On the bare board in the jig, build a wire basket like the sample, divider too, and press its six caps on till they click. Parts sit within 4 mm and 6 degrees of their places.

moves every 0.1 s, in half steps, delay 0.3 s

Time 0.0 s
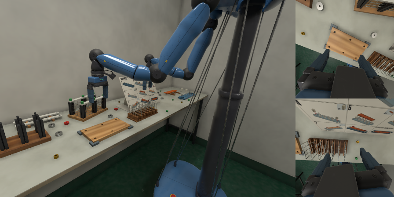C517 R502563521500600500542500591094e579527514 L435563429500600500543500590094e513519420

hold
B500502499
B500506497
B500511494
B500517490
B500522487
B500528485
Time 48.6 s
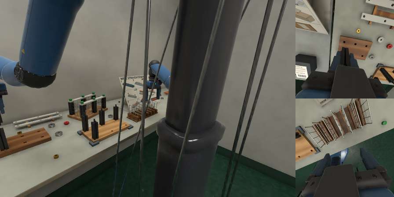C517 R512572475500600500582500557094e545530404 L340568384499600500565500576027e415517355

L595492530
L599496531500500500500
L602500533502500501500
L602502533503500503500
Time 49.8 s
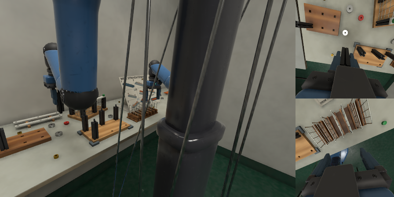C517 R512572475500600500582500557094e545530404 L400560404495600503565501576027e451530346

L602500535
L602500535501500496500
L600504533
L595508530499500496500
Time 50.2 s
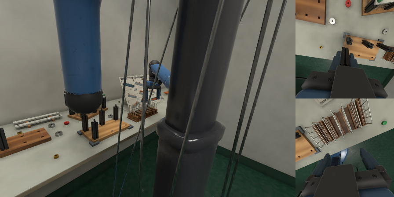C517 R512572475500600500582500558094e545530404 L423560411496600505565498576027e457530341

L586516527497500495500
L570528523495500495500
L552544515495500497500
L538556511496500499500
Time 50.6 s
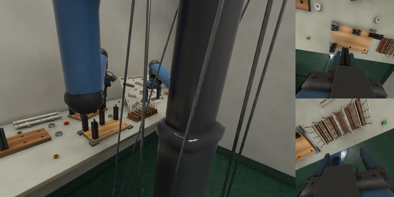C517 R512572475500600500582500558094e545530404 L444562418498600504565498576027e458530341

L522566504
L509568502499500498500
L502554499
L500532500
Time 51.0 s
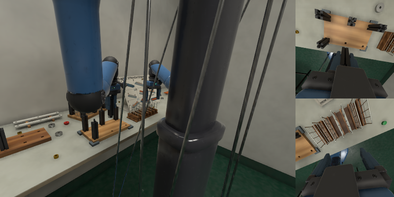C517 R512572475500600500582500558094e545530404 L454572421499600500565500576027e458530343

L500514500
L500504500
hold
hold
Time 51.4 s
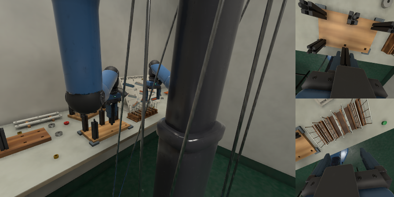C517 R512572475500600500582500558094e545530404 L455582421500600500564500576027e458530341

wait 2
L500506500
L501514502
L502524501
L502530499501502502500
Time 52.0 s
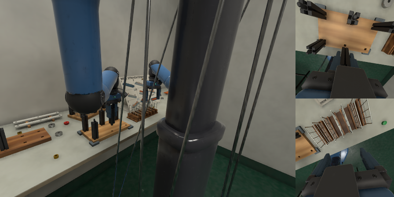C517 R512572475500600500582500558094e545530404 L455583421500600500565500576027e458530341

L502530499
L500528500
L500522500
L500518500
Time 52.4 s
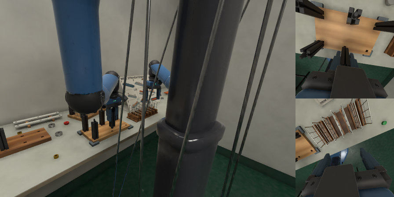C517 R512572475500600500582500558094e545530404 L455589421499600500565501576027e458530341

L500516500
L500514500
L500508500
L500504500
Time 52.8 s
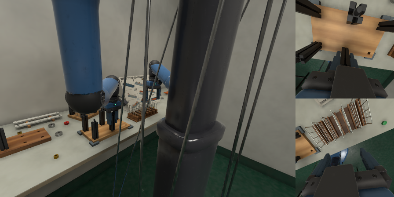C517 R512572475500600500582500558094e545530404 L455594421499600500565501576027e458530341

L500502500
hold
hold
L500502500500500500517
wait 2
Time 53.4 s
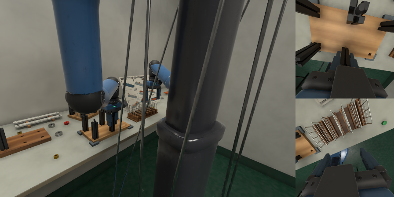C517 R512572475500600500582500558094e545530404 L455595421499600500565500576027e458530342

hold
hold
hold
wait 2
L500480500
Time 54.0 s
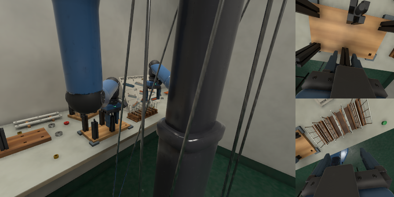C517 R512572475500600500582500557094e545530404 L455596421499600500565500576044e458530342

L499458498
L497436497
L490418494
L477422490
L460438482
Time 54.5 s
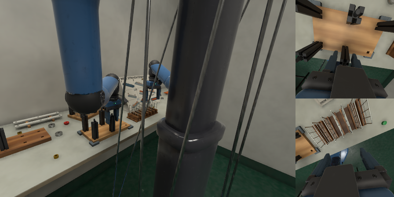C517 R512572475500600500582500558094e545530404 L455589421499600500565500576044e458530341

L440460470
L424478462
L412490457
L405498455
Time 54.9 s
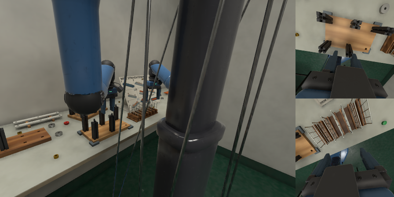C517 R512572475500600500582500558094e545530404 L448574418499600501565500576044e458530340

L405500453
L403500454
L403502454
L403504454
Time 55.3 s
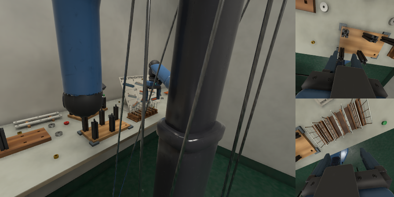C517 R512572475500600500582500558094e545530404 L429572409500600501565500576044e459530337

L403504454
L401504454
L401504454
L403506454
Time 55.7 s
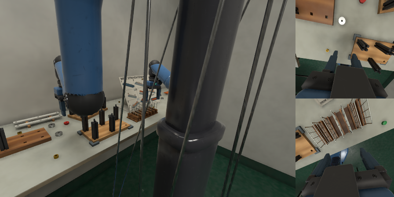C517 R512572475500600500582500557094e545530404 L408572398500600501565500576044e459530338

L403506454
L401504454498500501500
L401504454
L403506454
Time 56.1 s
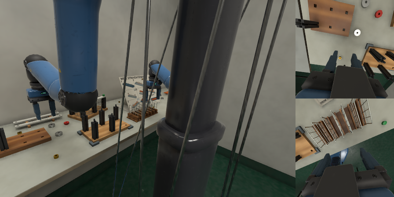C517 R512572475500600500582500558094e545530404 L386573388500600501565500576044e452530343

L405506455
L413504459
L434502470
L459502480
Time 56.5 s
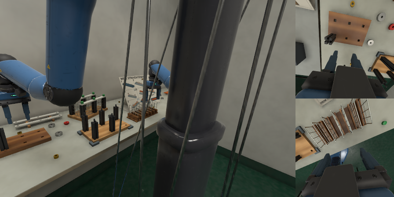C517 R512572475500600500582500558094e545530404 L365574378500600500565500576044e440528347

L481500491
hold
hold
hold
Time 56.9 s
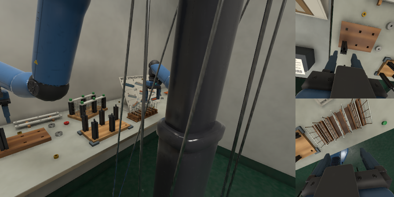C517 R511572475500600500582500558094e545530404 L353575372500600500565500576044e429525348

hold
hold
L500512500
L500526500500498500500
L502542499
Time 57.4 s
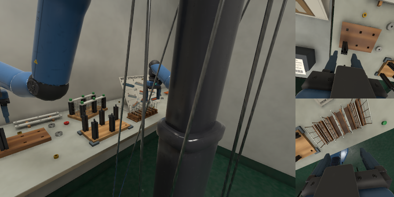C517 R512572475500600500582500558094e545530404 L352575372500600500565500576044e428525348

L500556500
L499562498
L499558498
L500544500
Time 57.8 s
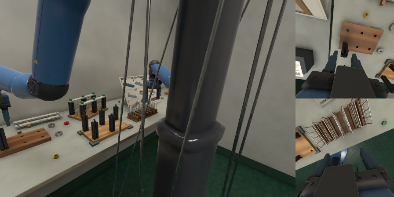C517 R512572475500600500582500558094e545530404 L352580372500600500565500576044e429525348

L500526500500500500460
L500512500500500500460
L500504500500500500460
L500502500
